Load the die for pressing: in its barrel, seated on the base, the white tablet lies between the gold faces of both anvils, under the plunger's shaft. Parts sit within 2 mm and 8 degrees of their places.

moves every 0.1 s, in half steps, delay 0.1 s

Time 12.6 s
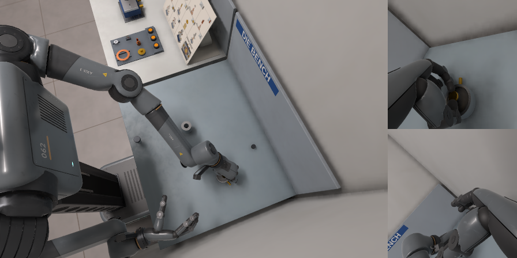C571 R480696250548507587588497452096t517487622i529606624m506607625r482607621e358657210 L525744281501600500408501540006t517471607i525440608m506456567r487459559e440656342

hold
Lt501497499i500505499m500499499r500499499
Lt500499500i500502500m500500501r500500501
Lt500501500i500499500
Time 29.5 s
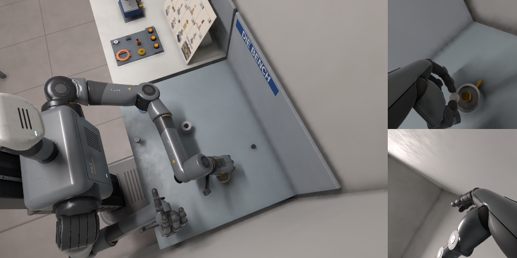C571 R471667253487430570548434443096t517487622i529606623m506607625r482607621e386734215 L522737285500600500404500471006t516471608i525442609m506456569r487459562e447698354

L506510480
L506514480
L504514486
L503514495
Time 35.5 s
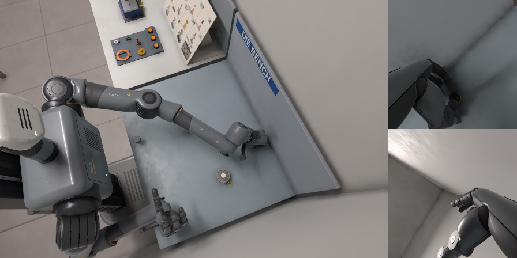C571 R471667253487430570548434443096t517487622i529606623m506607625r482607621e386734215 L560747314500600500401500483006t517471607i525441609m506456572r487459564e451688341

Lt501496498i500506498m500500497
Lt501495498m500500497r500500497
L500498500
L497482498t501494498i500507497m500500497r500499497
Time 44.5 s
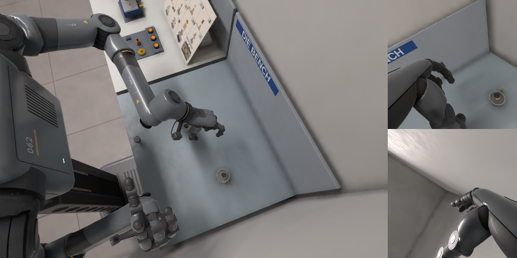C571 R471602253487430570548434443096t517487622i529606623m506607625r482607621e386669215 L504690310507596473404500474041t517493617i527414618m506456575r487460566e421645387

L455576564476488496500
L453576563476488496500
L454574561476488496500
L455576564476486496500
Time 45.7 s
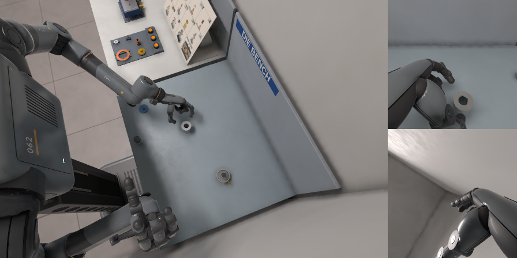C571 R471602253487430570548434443096t517487622i529606623m506607625r482607621e385669215 L480730343524576440411492455041t517493617i527414618m506456575r487460566e371657393

hold
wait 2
Li500499501
Lt499504503i500495504
Lt499511506i501488506
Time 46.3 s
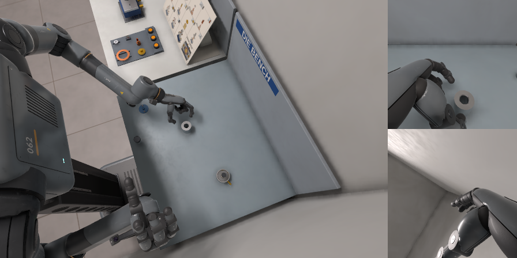C571 R471602253487430570548434443096t517487622i529606623m506607625r482607621e385669215 L480730343524576440411492455042t517493617i527413619m506456575r487460566e371658393

Lt500515505i501487505
Lt500515502i501490502
Li501493499
Lt500505499
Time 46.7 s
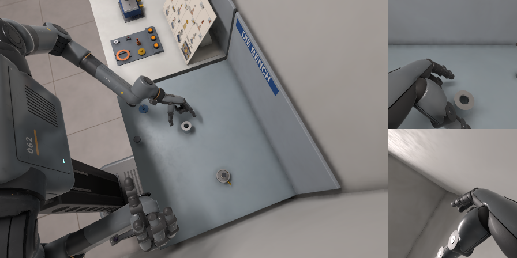C571 R471602253487430570548434443096t517487622i529606623m506607625r482607621e385669215 L480730343524576440411492455067t517510622i529397625m506456575r487460566e371658393

hold
hold
hold
L506512492t500495502i499503500
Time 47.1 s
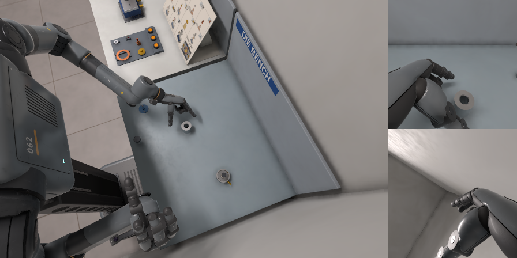C571 R471602253487430570548434443096t517487622i529606623m506607625r482607621e385669215 L480730343524576440411492455070t517513622i529398625m506456575r487460566e371658393

L511524483t500489502i499509500
L514530478t500488502i499510500
L515530481t500489501
L509524487t500493500i499507499
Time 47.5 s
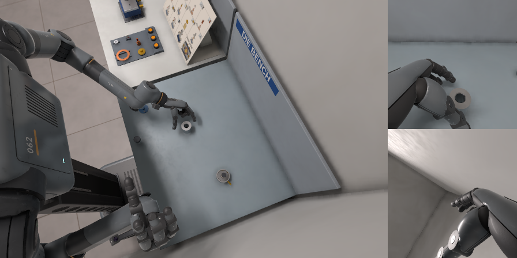C571 R471602253487430570548434443096t517487622i529606623m506607625r482607621e385669215 L483736340524576439411492455054t517503624i528409626m506456575r487460566e372661389

L504516493500500500500i500502500
L502508497t500496498i500503499
Lt500501500i500504500
Lt500491501i499514499m500500498r500500498
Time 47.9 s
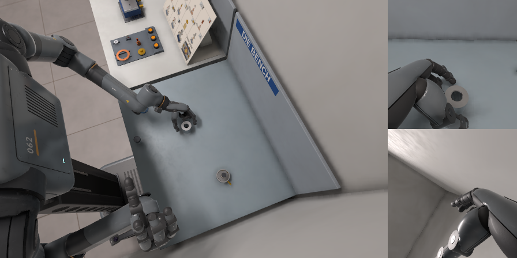C571 R471602253487430570548434443096t517487622i529606623m506607625r482607621e385669215 L484738338524576439411492455044t517496624i527414625m506456575r487460566e374664385

Lt500496500i500503500m500500501r500500501
Lt500499499i500505500m500500501r500500501
Lt500501499i500505500
Lt500498500i500505500
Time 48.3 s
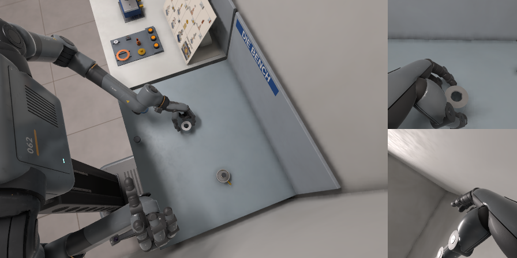C571 R471602253487430570548434443096t517487622i529606623m506607625r482607621e385669215 L484738338524576439411492455037t517492624i526422625m506456575r487460567e374664385

Lt500496500i499505500
Lt500495500i500499500
Lt500495500i500499500
Lt500495500
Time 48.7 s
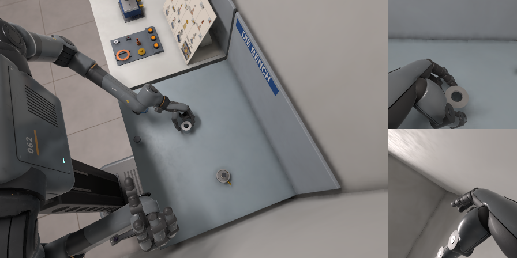C571 R471602253487430570548434443096t517487622i529606623m506607625r482607621e385669215 L484738338524576439411492455032t517488624i526425625m506456575r487460567e374664385

Lt500495500
Lt500495500
Lt500496500
Li500504500
Lt501487498i499514497m500500497r500500498
Lt502477495i498523494r500500497
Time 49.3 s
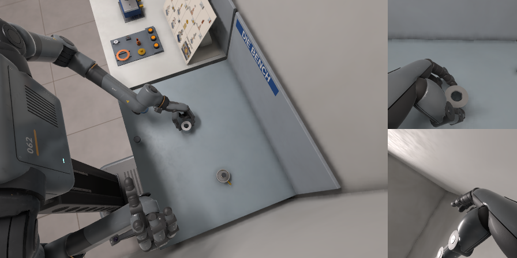C571 R471602253487430570548434443096t517487622i529606623m506607625r482607621e385669215 L484738338524576439411492455026t517483624i526425625m506456575r487460567e374664385

Lt502474494i498525493m500500497r500500497
Lt503473493i498526492m500500497r500500497
Lm500500497r500500497
Lm500500497r500500497
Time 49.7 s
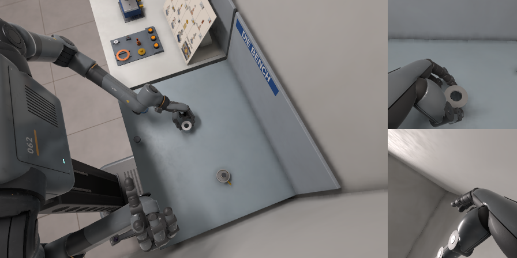C571 R471602253487430570548434443096t517487622i529606623m506607625r482607621e385669215 L484738338524576439411492455023t515480623i526426625m506456571r487460563e374664385

Lm500500497r500500497
L498498499
L501482496m500500497r500499497
L507464486
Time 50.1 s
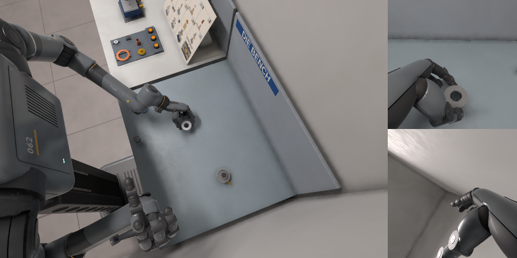C571 R471602253487430570548434443096t517487622i529606623m506607625r482607621e385669215 L484738338524576439411492455023t515480623i526426625m506456567r487460560e374664386

L528452461t507475494m500500497r500499498
L544452438e548502496
L553458420e561512481
L557468415m500499499r500499499e564518466
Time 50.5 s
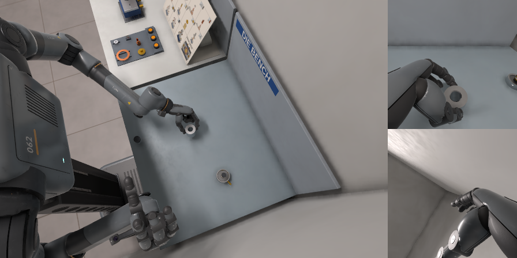C571 R471602253487430570548434443096t517487622i529606623m506607625r482607621e385669215 L490729329524576439411492455023t514480623i526426625m506456564r487459557e379663386

L555478414e564522454
L556478412e564520447
L555484414e564516440
L554488416500498500500e562512436
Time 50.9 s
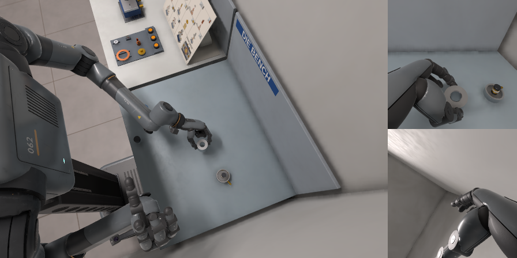C571 R471602253487430570548434443096t517487622i529606623m506607625r482607621e385669215 L503725309523576439411492455024t515480623i526426625m506455563r486458556e393668377

L552494422e559508433
L546500432e550504440
L531502451e536500454
L517500471t507474493
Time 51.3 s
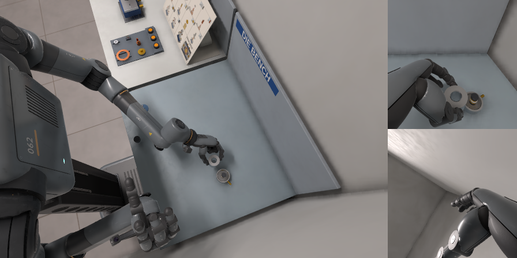C571 R471602252487430570548434443096t517487622i529606623m506607625r482607621e385669215 L513725293524576440411491454024t515480623i526426625m506455563r486458556e406669363

L508500488
L503498495
hold
hold
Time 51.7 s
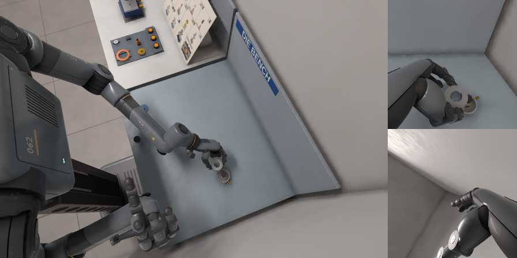C571 R471602253487430570548434443096t517487622i529606623m506607625r482607621e385669215 L515725290524576440411492454024t515480623i526426625m506455563r486458556e409669358

hold
L509496489
L520492477502500501500
L529488467502500504500
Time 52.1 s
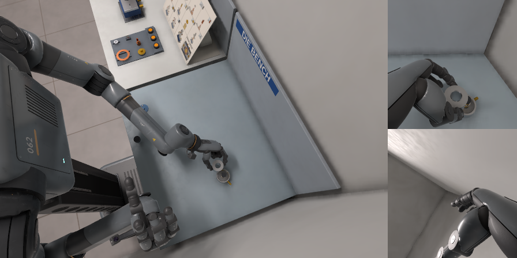C571 R471602253487430570548434443096t517487622i529606623m506607625r482607621e385669215 L517725289524576440411491454024t515480623i526426625m506455563r486458556e409669357

L533492465504500505500
L525498473
L512506486502500501500
L502510497
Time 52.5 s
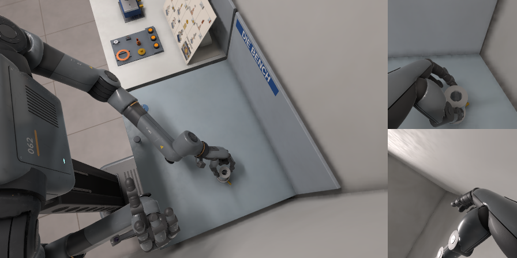C571 R472602252487430570548434443096t517487622i529606623m506607625r482607621e385669215 L523725282521578441412490454024t516480623i526426625m506455563r486458556e417666350

L499514502
L497516501t507474493
L498516499
L498516499
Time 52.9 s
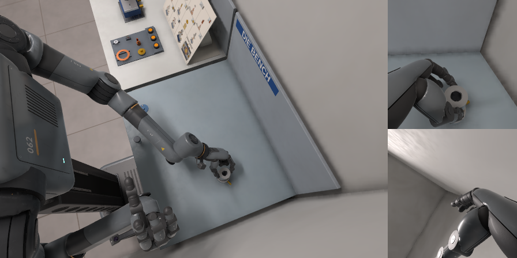C571 R471602253487430570548434443096t517487622i529606623m506607625r482607621e385669215 L523728282521578441412490454024t516481623i526426625m506455563r486458556e417666347

L499514502e505498496
L499512502e505498496
L500510500e504498493
L499506502e502500497
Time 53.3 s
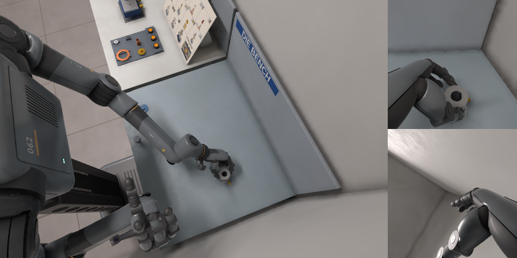C571 R471602253487430570548434443096t517487622i529606623m506607625r482607621e385669215 L523732282521578441412490454024t517481623i526426625m506455563r486458556e418666345

L499502504
L497500505
L497500505
L498506503
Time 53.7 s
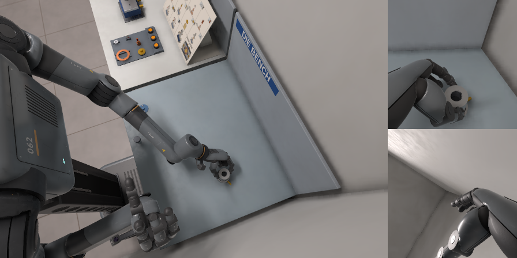C571 R471602252487430570548434443096t517487622i529606623m506607625r482607621e385668215 L522733282522578441412490454024t517481623i526426625m506455563r486458556e418666345

L500510500e507496497
Le507496500
L500500500
hold
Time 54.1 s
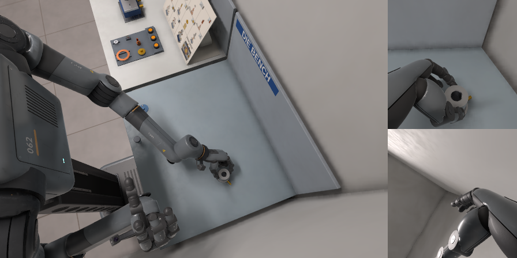C571 R471602252487430570548434443096t517487622i529606623m506607625r482607621e385668215 L523734282522578441412490454024t517481624i526426625m506455563r486458556e418666345

hold
L500502500t504480496i498520495
Lt501493499i499507499
Lt500501500i500499500
Lt500501500
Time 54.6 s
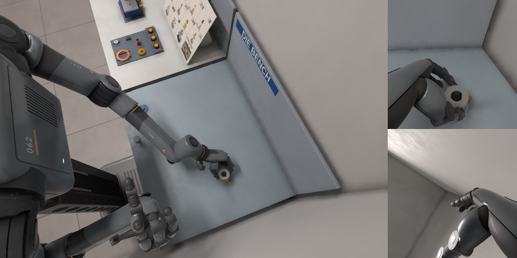C571 R471602252487430570548434443096t517487622i529606623m506607625r482607621e385668215 L522735282522578441412490454025t517482624i526426625m506455563r486458556e418666344

Lt500501500i500498500
Lt500501500i500498500
Lt501506500i501494500m500501502r500501502
Lt501508500i501492500m500501505r500501505
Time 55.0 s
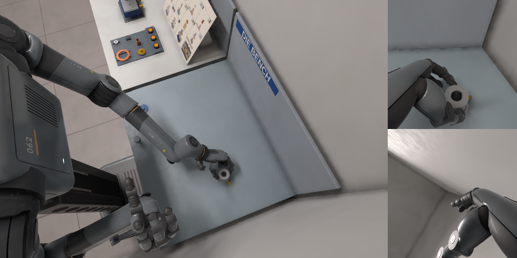C571 R471602253487430570548434443096t517487622i529606623m506607625r482607621e385668215 L522735282522578441412490454029t517484624i526423625m506455563r486458556e418666344

Lt500506500i501495500m500500506r500501505
Lt499502500m500500506r500501506
Lm500500506r500501505
Lm500501505r500501504
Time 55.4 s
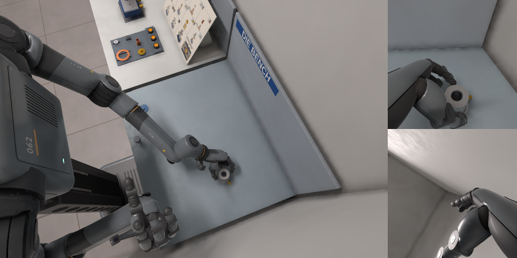C571 R471602253487430570548434443096t517487622i529606623m506607625r482607621e385668215 L523735282522578441412490454038t517490624i527417625m506456571r487459563e418666344

hold
Lr500500501
hold
L499496502t500499500i500503500r500500501
L494482506t500497500i499505500
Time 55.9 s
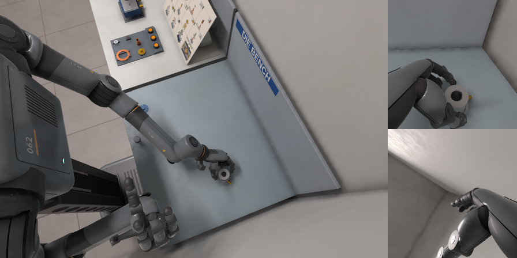C571 R471602252487430570548434443096t517487622i529606623m506607625r482607621e385668215 L522735282522578441412490454037t517490624i527417625m506457575r487460566e418666344

L484466513i499505500
L455460528t500497500i500504500
L426462539500502500500t500497500e441518588
L408472544500504500500t500497500
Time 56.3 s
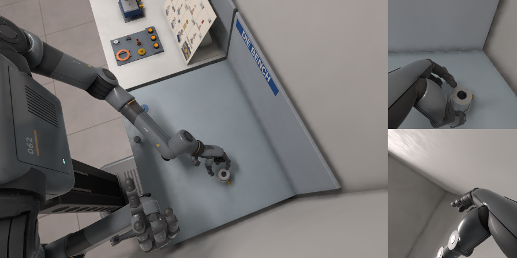C571 R471602252487430570548434443096t517487622i529606623m506607625r482607621e385668215 L516728286522578442412490454031t517487624i526423625m506457575r487460567e414668353

L402484545500506500500t500499500i500502500
L401492544499506502500t500493499i499509499m500500498r500500498
L401494544499506502500t500499500i500502500m500500501r500499500e418494568
L401494544i500497500m500500501e419486564
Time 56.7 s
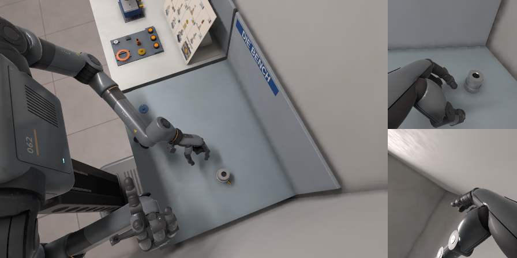C571 R471602253487430570548434443096t517487622i529606623m506607625r482607621e386669215 L495724296520578441410490457024t517483623i526428624m506456574r487460566e397670370

L399496543500506500500t500502500r500500501e415480559
L401498544500506500500i500497500e415476552
L401498544500506500500e413470548
L401498544e413462543
